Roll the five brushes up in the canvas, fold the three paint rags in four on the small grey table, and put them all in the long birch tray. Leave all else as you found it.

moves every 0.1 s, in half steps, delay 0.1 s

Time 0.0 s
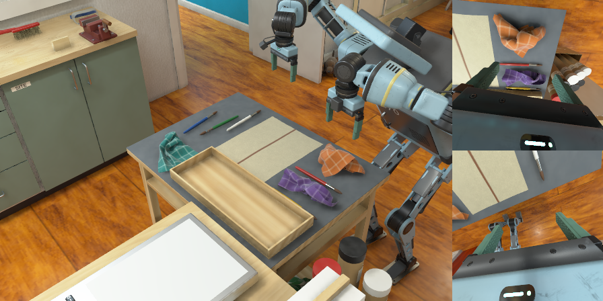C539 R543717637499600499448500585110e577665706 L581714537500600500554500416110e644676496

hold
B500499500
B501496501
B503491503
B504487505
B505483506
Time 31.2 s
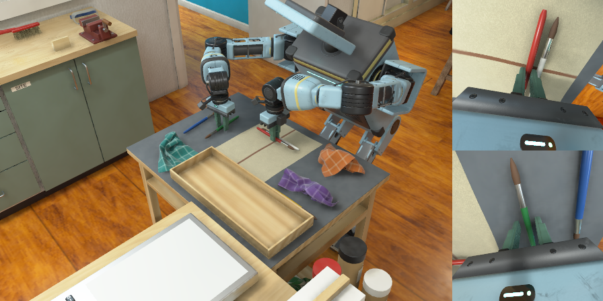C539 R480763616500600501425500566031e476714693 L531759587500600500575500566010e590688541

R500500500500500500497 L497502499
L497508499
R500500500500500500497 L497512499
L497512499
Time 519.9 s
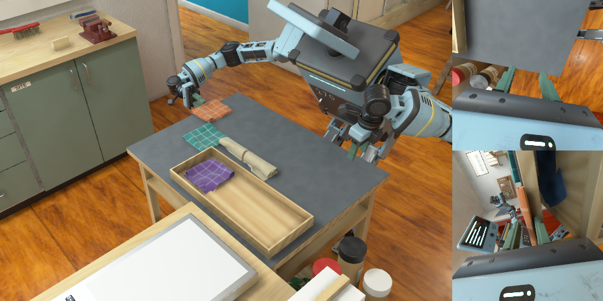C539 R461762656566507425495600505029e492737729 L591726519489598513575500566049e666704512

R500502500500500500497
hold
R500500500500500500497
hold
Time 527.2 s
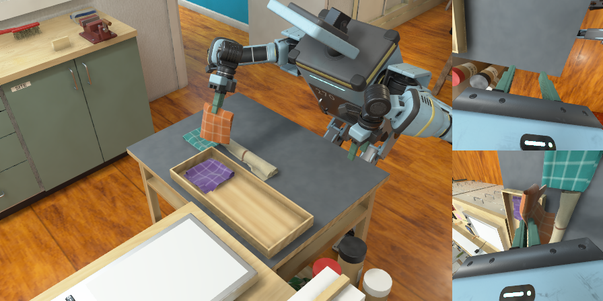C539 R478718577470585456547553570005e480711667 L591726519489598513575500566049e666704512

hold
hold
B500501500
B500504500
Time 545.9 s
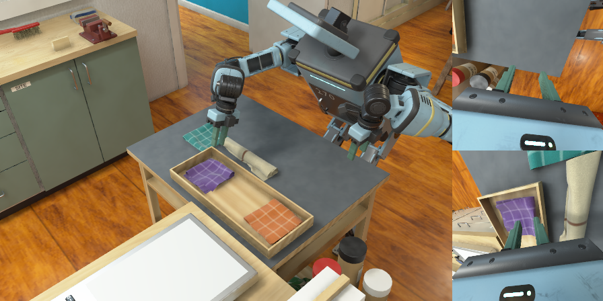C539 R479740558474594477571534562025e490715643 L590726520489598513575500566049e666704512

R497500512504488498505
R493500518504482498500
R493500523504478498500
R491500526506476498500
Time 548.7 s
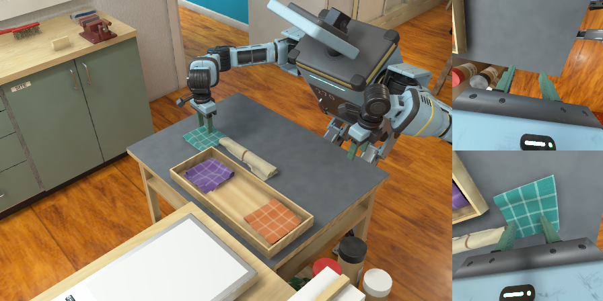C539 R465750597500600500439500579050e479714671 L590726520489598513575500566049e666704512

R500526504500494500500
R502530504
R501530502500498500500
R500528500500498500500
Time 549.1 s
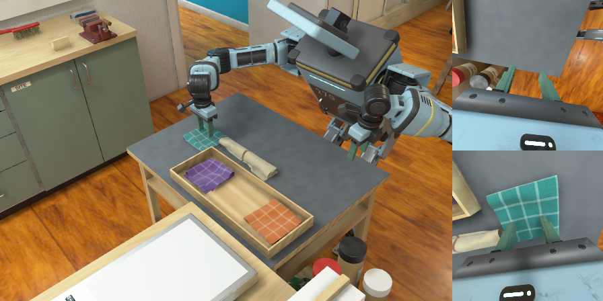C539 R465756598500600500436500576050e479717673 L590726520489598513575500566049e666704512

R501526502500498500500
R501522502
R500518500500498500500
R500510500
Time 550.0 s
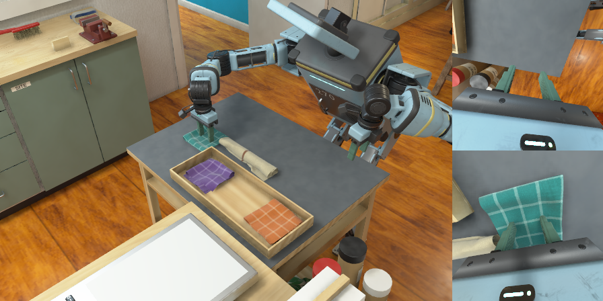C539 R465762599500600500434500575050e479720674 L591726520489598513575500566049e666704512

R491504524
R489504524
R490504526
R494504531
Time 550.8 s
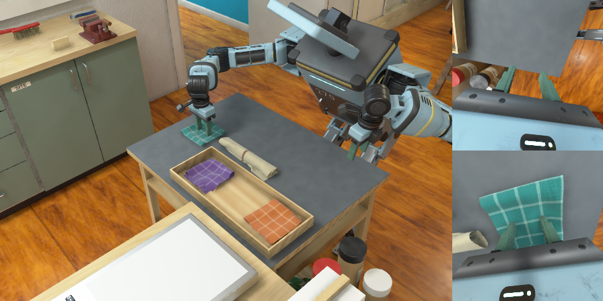C539 R462762610500600500434500575050e478720685 L591726519489598513575500566049e666704512

R506504554
R507504556
R510504557
R510504557
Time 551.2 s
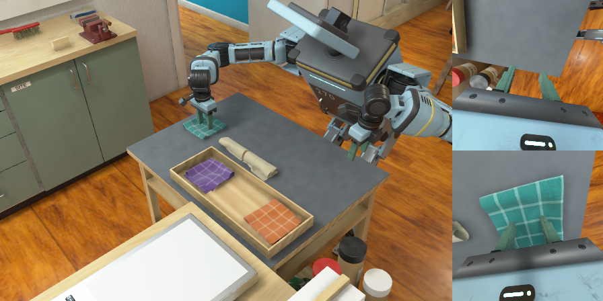C539 R464762622500600500434500575050e479721699 L591726519489598513575500566049e666704512

R510504557
R511504556
R511504556
R512504552
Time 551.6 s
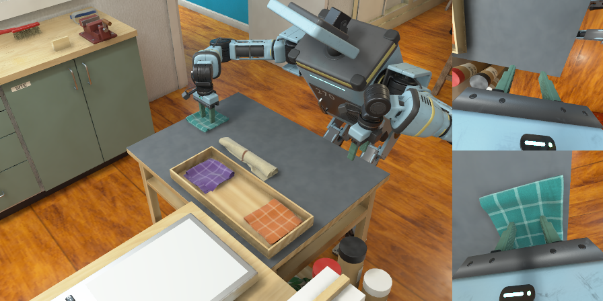C539 R465762632500600499434500575050e480721707 L591726519489598513575500566049e666704512

R510504548
R508504544
R508504538
R507504532
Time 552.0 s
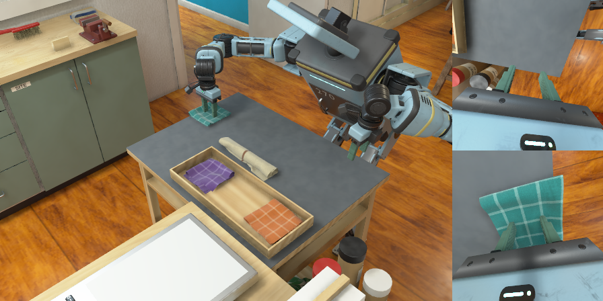C539 R467762642500600500434500575050e483720717 L591726519489598513575500566049e666704512

R505504526
R503504516
hold
hold
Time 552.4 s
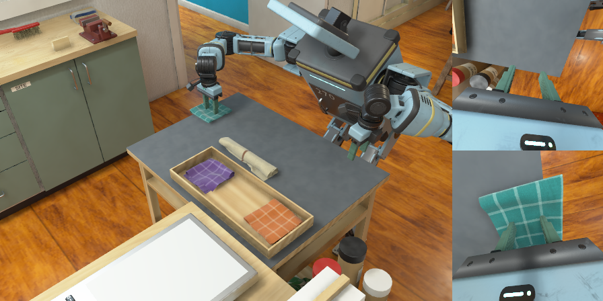C539 R468762648500600500434500575050e485720722 L591726520489598513575500566049e666704512

R499488503
R499474503
R499462503
R497462503e498484496
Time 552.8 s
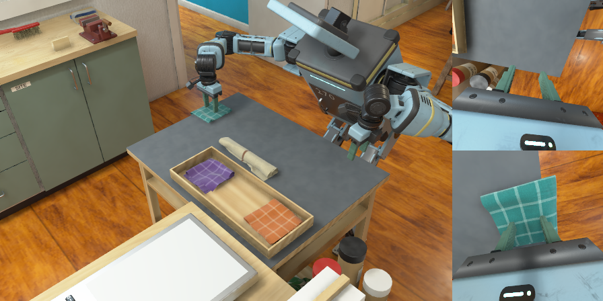C539 R468758648500600500434500575050e485719722 L590726520489598513575500566049e666704512

R494474507496500495500
R490488511491500493500
R486496517486500489500
R483496521483500486497
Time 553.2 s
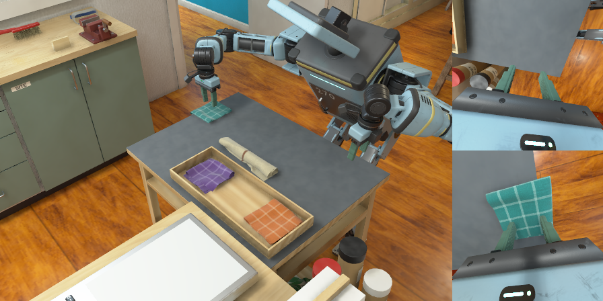C539 R467753649503600497434504575050e486717724 L590726519489598513575500566049e666703512

R481496521480502485500
R478494525479502483500
R477494527479500481500
R477496527476500480500
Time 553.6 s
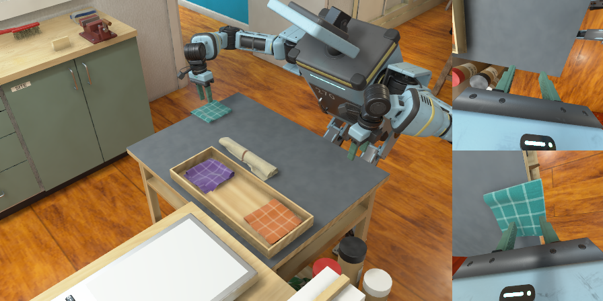C539 R463752654515597483436523574047e490717730 L590726520489598513575500566049e666704512

R478496525473500479500
R480494524473500479497
R482492523476500480500
R481494521476500480500
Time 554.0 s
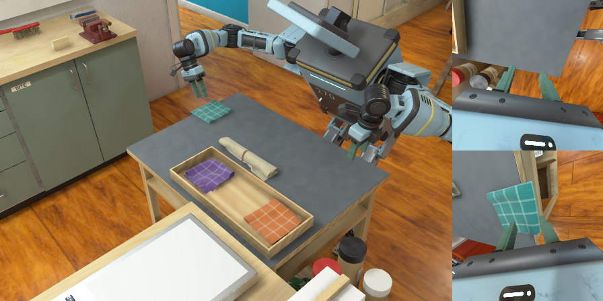C539 R457751660532587463442549566044e493717735 L590726520489598513575500566049e666704512

R484494518476500480500
R489496514479500481500
R494500507479500481500
R498506501479502481500
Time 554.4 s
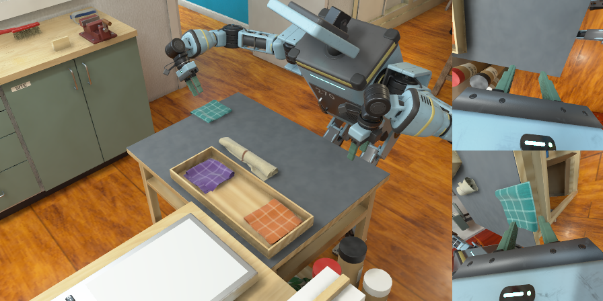C539 R454750664544574450451567556044e493718735 L590726520489598513575500566049e666704512

R500510500479502481500
R500512500477500482497
R500516500476500480500
R500518500476500480500
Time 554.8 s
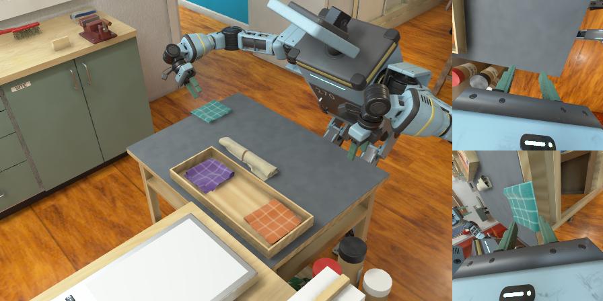C539 R454752664553560439461580545041e493720735 L590726520489598513575500566049e666704512

R500518500476500480500
R500518500476500480500
R500520500479500481500
R500520500479500481500e493518483
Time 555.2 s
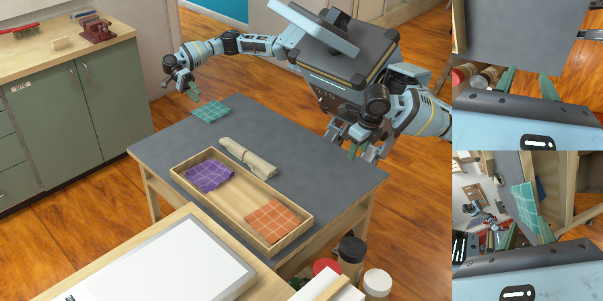C539 R454756664561536430476593527041e491726731 L590726520489598513575500566049e666704512

R500520500479500483500
R498518501480500485497
R500516500483500486500
R500514500485500487500
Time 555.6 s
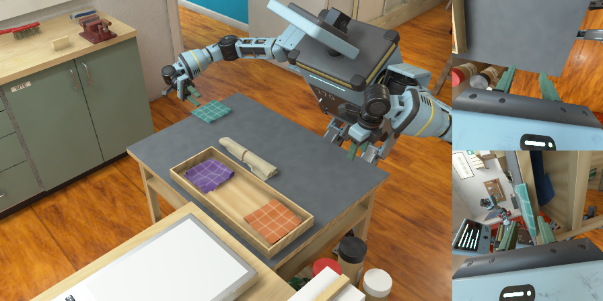C539 R454760664565517426488599513038e489732727 L590726520489598513575500566049e666704512

R500512500488500488500
R498510501490500491500
R500506500
hold
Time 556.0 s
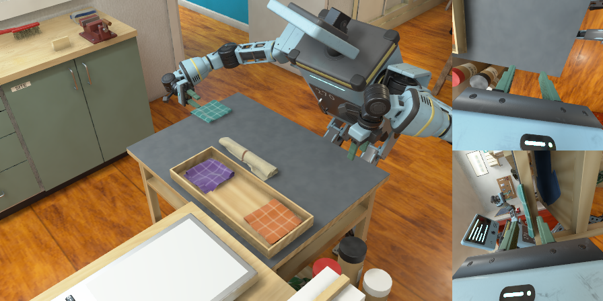C539 R454763664566506425496600505038e489737724 L590726520489598513575500566049e666704512

hold
hold
R504500494
R510500487
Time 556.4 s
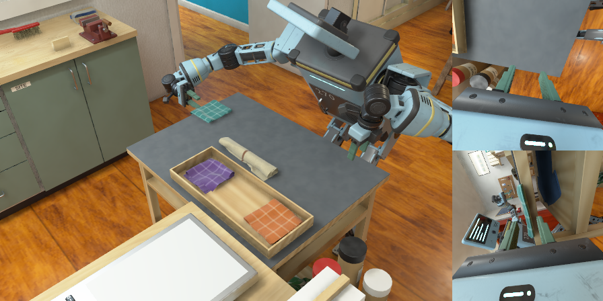C539 R454763664566506425496600504038e490738724 L590726520489598513575500566049e666704512

R514500483
R517500479
R518500477
R516498478499500498497
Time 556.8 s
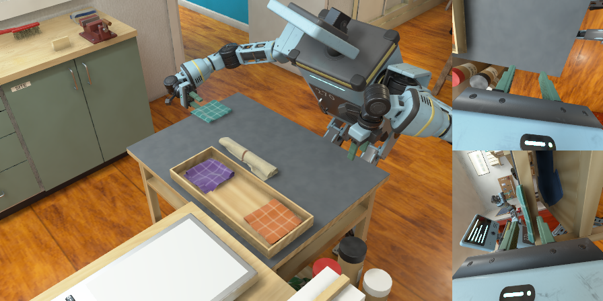C539 R457763660566506425496600504038e491738726 L590726520489598513575500566049e666704512

R515498480
R513500484500500500497
R507498491501500502497e504504505
R504496494e506506504
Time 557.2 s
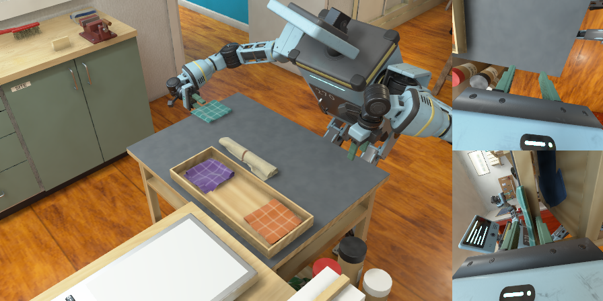C539 R460762656566505425496600504032e492738728 L590726520489598513575500566049e666704512

R503494497503500501497e503504503
Re503502503
R500500500501500502497
hold
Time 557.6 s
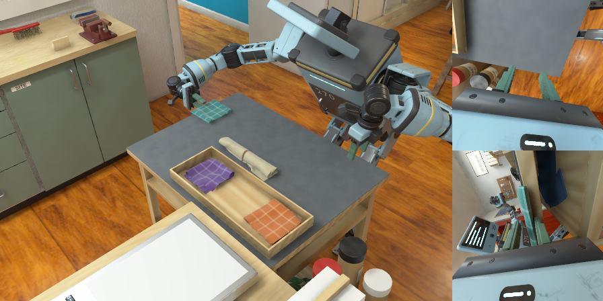C539 R461762656566507425496600505026e493739729 L590726520489598513575500566049e666704512

R500502500500500500497
hold
R500500500500500500497
hold
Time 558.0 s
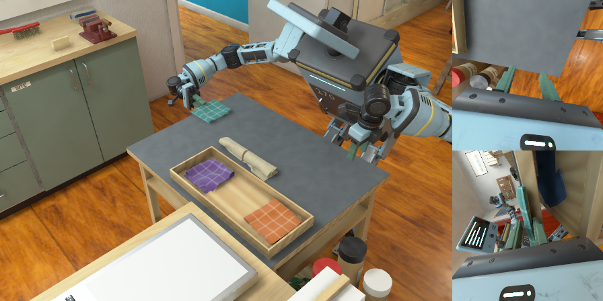C539 R461762656566507425495600505020e493740729 L590726520489598513575500566049e666704512

R500500500500500500497
hold
R500500500500500500497
hold
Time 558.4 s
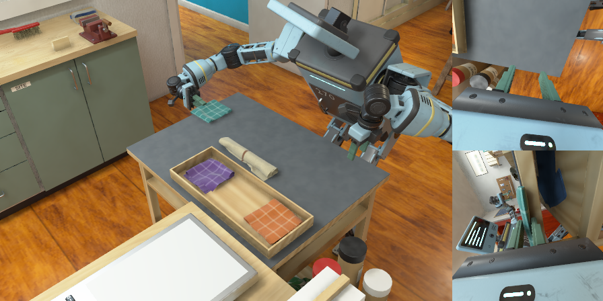C539 R461762656566507425495600505014e493739729 L590726520489598513575500566049e666704512

R500500500500500500497
hold
R500500500500500500497
hold
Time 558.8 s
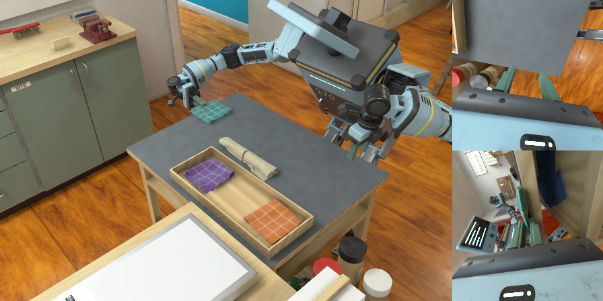C539 R461762656566507425495600505007e493739729 L590726520489598513575500566049e666704512

R500500500500500500497
hold
hold
hold
R500496500503500503500
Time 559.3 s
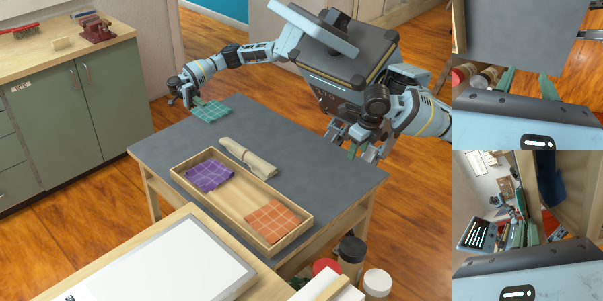C539 R461762656566507425495600505005e493739729 L590726520489598513575500566049e666704512

R501492497508500508506
R501486497512500512500
R502484499515500513506
R502482499517500514500
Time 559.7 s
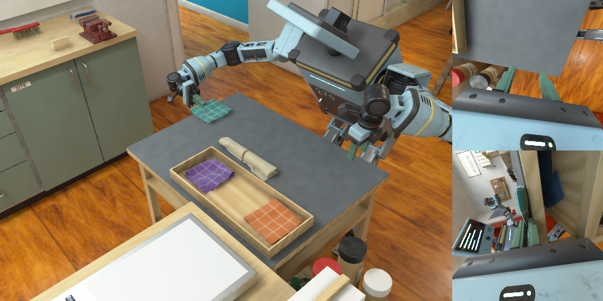C539 R461760655565516426489599512006e493737730 L590726520489598513575500566049e666704512

R503482497520500515500
R501480497520500515500
R502480499518500516500
R505478496518500516500
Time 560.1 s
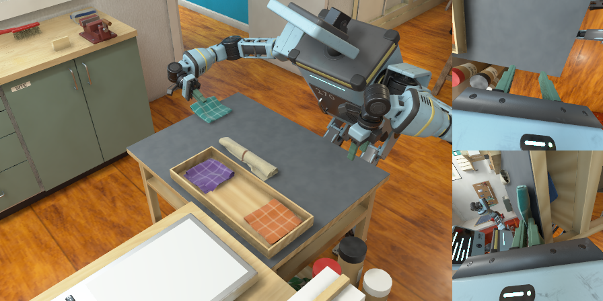C539 R461756655562534429478594525006e493731733 L590726520489598513575500566049e666704512

R506476493518500516500
R505476491517500514500
R506476493517500514500
R508474492518500516500
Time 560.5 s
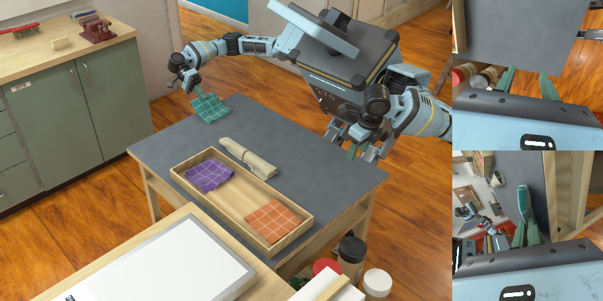C539 R462751653557550435467587537006e494727735 L590726520489598513575500566049e666704512

R509474490520500515500
R509474490520500515500
R509474490518500516500
R509474490517500514500
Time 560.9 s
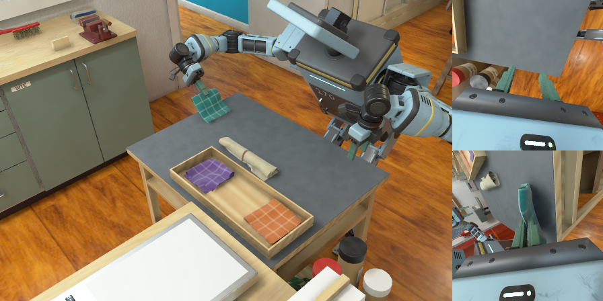C539 R465744651548567444456574551006e493724734 L590726519489598513575500566049e666704512

R509474490517500514500
R507474486516506511500
R507474482511514506500
R507476482509518505500
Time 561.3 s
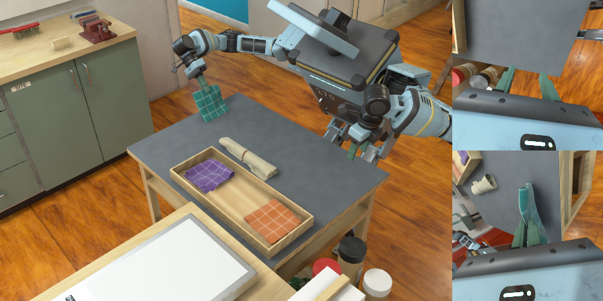C539 R466739649541576450452565559005e491723732 L590726519489598513575500566049e666704512

R505476482509520505500
R505474481509520505500
R504474479509520505500
R503476477511518504500
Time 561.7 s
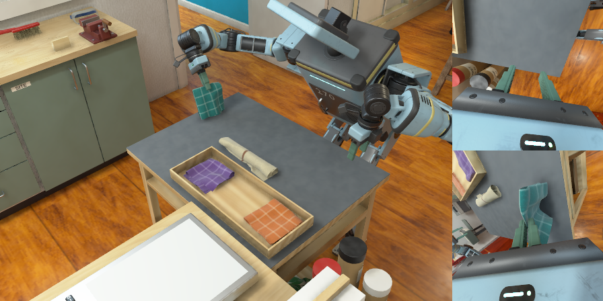C539 R467734645531581450460559570005e490722731 L590726520489598513575500566049e666704512

R505476476511518504500
R505478476509520507500
R505478476509520507500
R505482476509518505500
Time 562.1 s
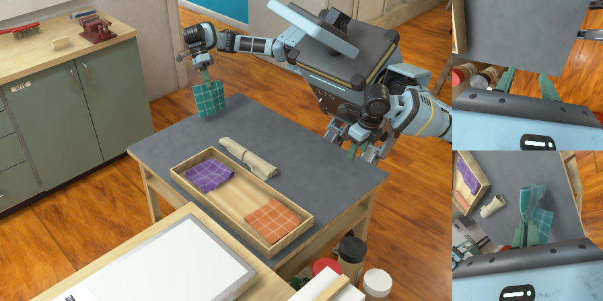C539 R468729639520585452468552579005e488721726 L590726519489598513575500566049e666704512

R506484473508518503500
R506486465505522502500
R508488457501524502500
R509490450498524501500
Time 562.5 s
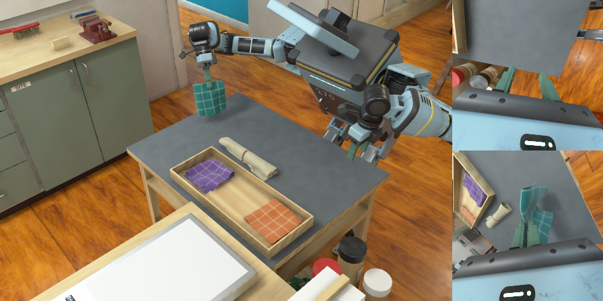C539 R470725633511588454480547586005e484720720 L590726520489598513575500566049e666704512

R507492447498524501500
R507492440498526501500
R508492438497528499500e485492456
R509492435496528500500
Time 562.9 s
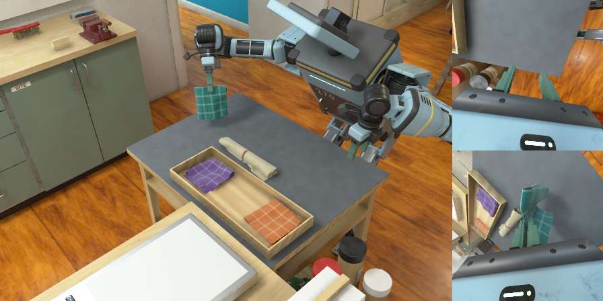C539 R472723621501588452496548587005e481720711 L590726520489598513575500566049e666704512

R508492433496528502500
R508492433498528501500
R508492433498528501500
R508492433498528501500
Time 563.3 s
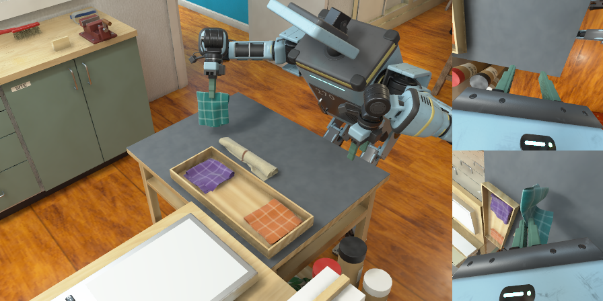C539 R474722606491587451515550585005e478718699 L590726520489598513575500566049e666704512

R506492434498526501500
R506494439496524502500
R507494440496524502500
R506494445498524501500
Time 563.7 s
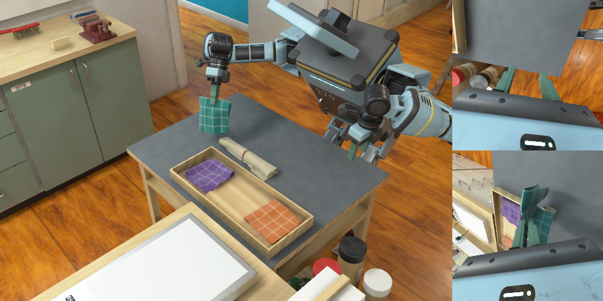C539 R475720592481586452530552580005e478716685 L590726519489598513575500566049e666704512

R505494447498522501500
R506496454498518501500
R506496458498516501500
R505496465498514501500e507486466
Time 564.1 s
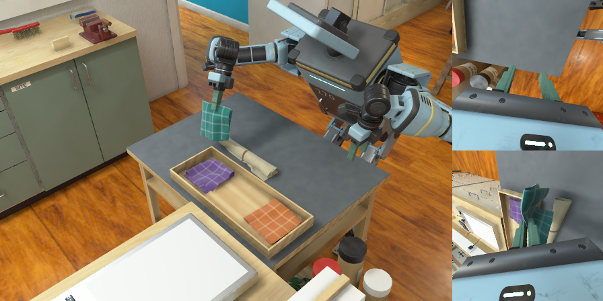C539 R477719581473585455542553574005e479713672 L590726519489598513575500566049e666704512

R503498472498510501500
R500496485498506501500
R500500496
hold
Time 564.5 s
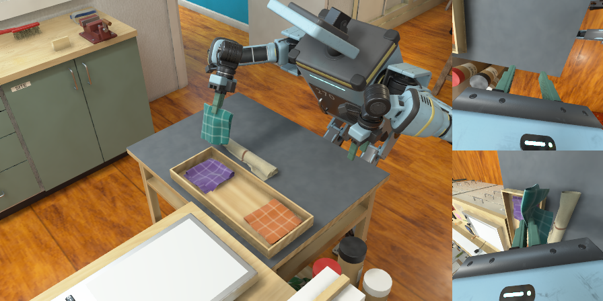C539 R478718576470585456547553570005e480711666 L590726519489598513575500566049e666704512

hold
hold
hold
hold
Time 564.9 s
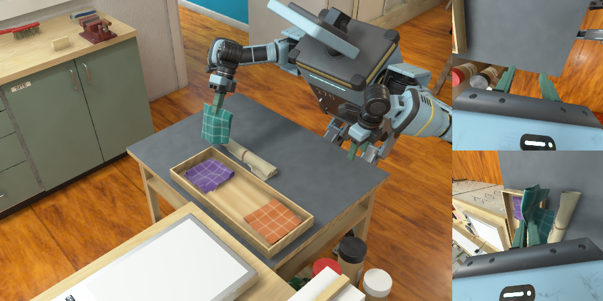C539 R478719576470585456547553570005e480711666 L590726520489598513575500566049e666704512

hold
hold
hold
hold
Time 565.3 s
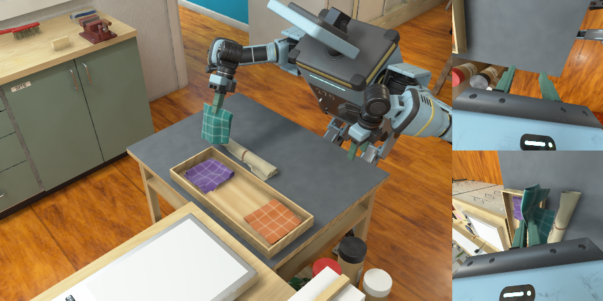C539 R478719577470585456547553570005e480711666 L590726520489598513575500566049e666704512

hold
hold
hold
hold
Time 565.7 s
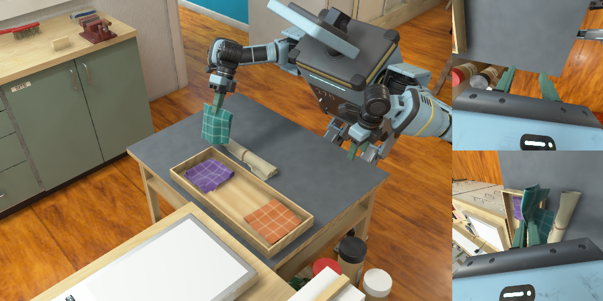C539 R478719577470585456547553570005e480711666 L590726520489598513575500566049e666704512

hold
B500502500
B500507500
B500513500
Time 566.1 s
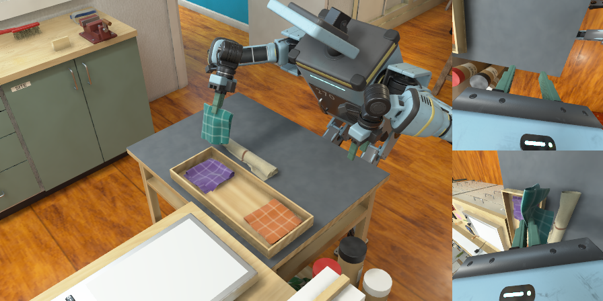C539 R478719576470585456547553570005e481711666 L591726519489599513575500566049e666704512

B501519500
B501524500
B501528501
B501532501
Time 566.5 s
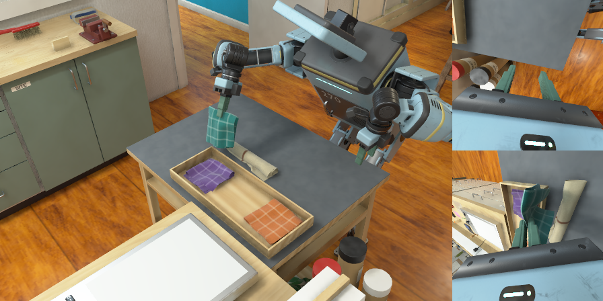C539 R483719569470585456547553570005e485711661 L596726512489599513575500566049e671704506

B501534500
B501535500
B501535500
B501534501
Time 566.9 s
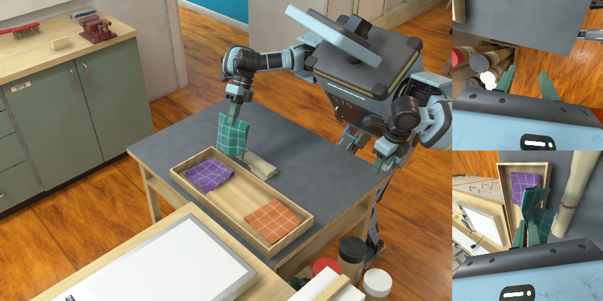C539 R493719558470585456547553571005e494711649 L606726501489598513575500566049e680704495

B501533500
B501530500
B501525500
B501520501
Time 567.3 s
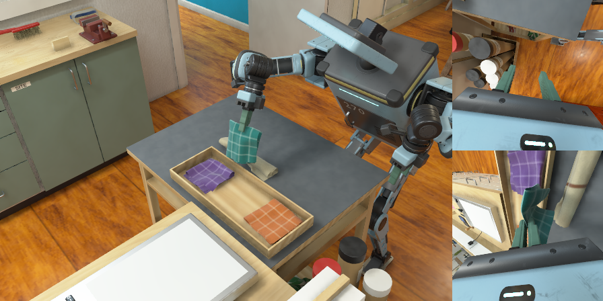C539 R502719546470585456546553571005e504711638 L615726490489598513575500566049e690704484

B500515500
B500509500
hold
hold
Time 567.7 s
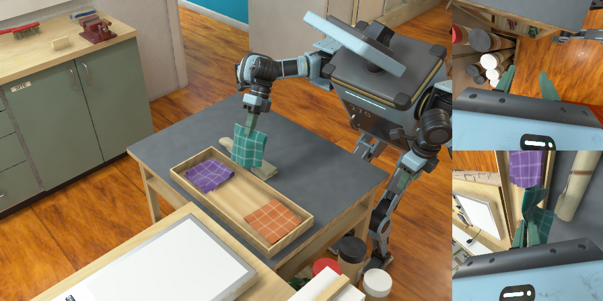C539 R506718542470585456546553571005e508711632 L619726485489598513575500566049e694704479

hold
R494500485498502501500
R488500468497506503500
R482502453495510504500
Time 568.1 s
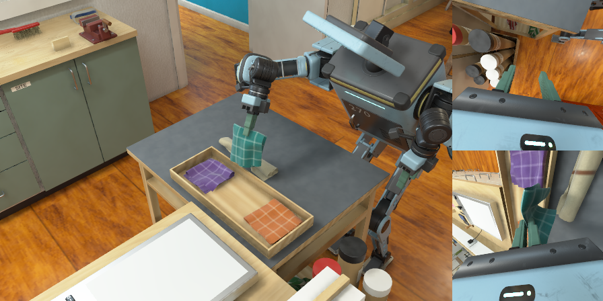C539 R504719540469584455547554570005e508711632 L618726486489598513575500566049e694704479

R474502446493512505500
R471502438492512508500
R471502434491512508500
R470502430491514508500
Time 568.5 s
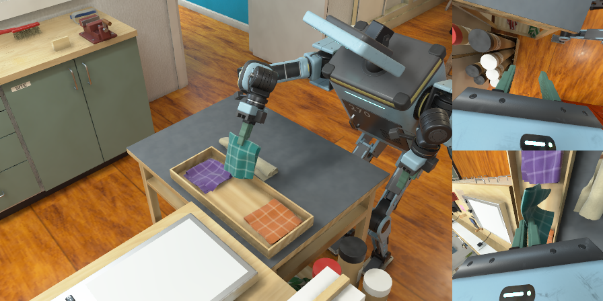C539 R499719528462581455550559563005e511711623 L618726486489598513575500566049e694704479

R465502430491514508500e525490448
R465502430491514508500e529486446
R465500435490514507500e530488450
R466502443492514506500
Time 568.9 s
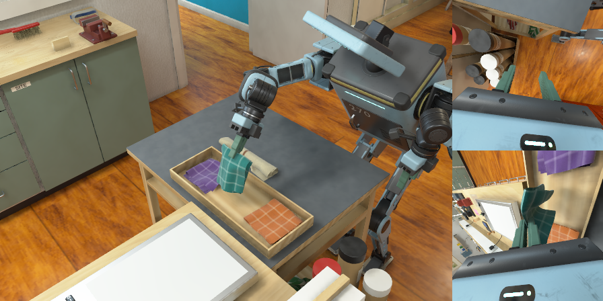C539 R491720511452575454554566552005e519708608 L618726486489598513575500566049e694704479

R466502452492512508500
R470502461492506508500
R470504472492502508500
R470504476492500508500
